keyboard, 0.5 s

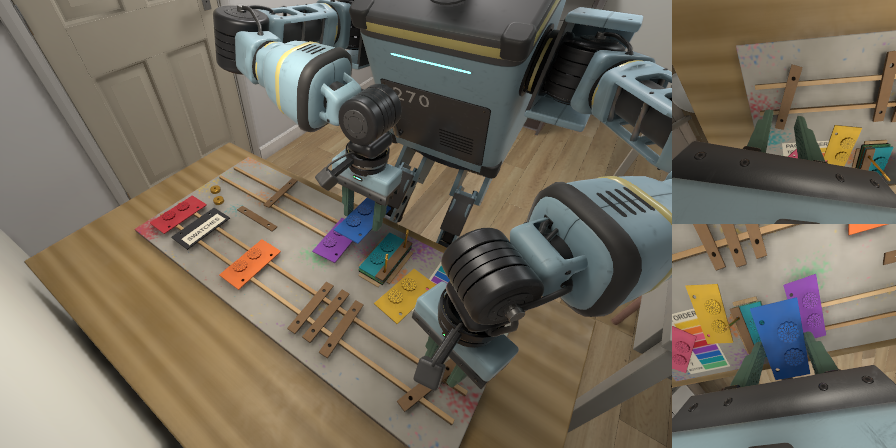R 43 457 464, -1 100 1, -80 -1 60, 54. L 143 483 192, 0 100 -1, -58 1 82, 31. Base. Camera 561, -1 72 70, 100 2 0

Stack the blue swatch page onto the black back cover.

R> d19 s13 x5
